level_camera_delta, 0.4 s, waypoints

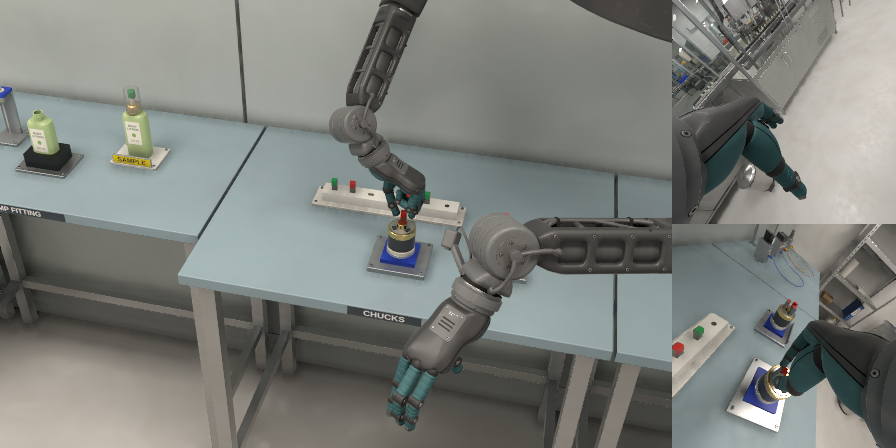R 137 1057 1404, 1 100 0, 96 -1 -29, 8, tips 15 31 124, 15 62 125, 7 45 63, -10 42 57. L 120 879 779, 0 100 0, 74 0 67, 96, tips 15 12 123, 21 -106 124, 4 -106 125, -13 -107 122. Base. Camera 1171, 0 61 79, 100 0 0

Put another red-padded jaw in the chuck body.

R500496500500500500502t500499500i500501500m499498509r500498509 B500500500
